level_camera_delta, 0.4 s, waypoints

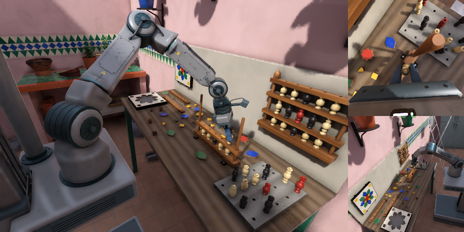R 244 439 627, 33 94 -13, -38 1 -93, 21. Base. Camera 564, 0 48 88, 100 -1 0

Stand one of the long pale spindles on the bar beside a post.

R500506500500500500479 B500500500
